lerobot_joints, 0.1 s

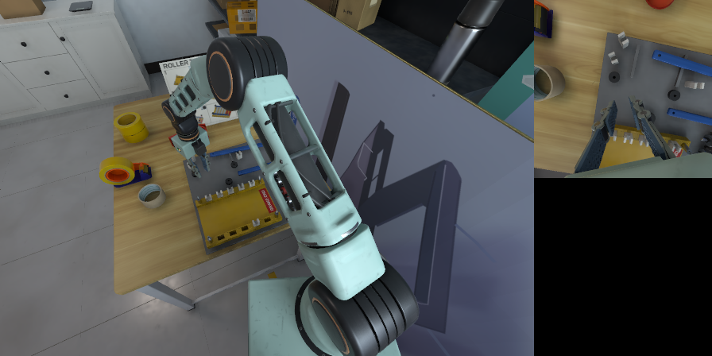R joints -26 54 15 79 -17 47 0, 527 347 86, 4 3 -100, 72 -69 1, 29. Torso joints 326. Camera -6 131 734, 59 -3 -80, -6 -100 0
{"j1.pos": -25.9, "j2.pos": 53.7, "j3.pos": 14.7, "j4.pos": 78.7, "j5.pos": -16.6, "j6.pos": 46.8, "j7.pos": -0.5, "grip.pos": 21, "t1.pos": 326.3}

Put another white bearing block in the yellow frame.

{"j1.pos": -27.5, "j2.pos": 61.5, "j3.pos": 16.1, "j4.pos": 62.8, "j5.pos": -17.6, "j6.pos": 53.6, "j7.pos": -6.3, "grip.pos": 21, "t1.pos": 326.3}
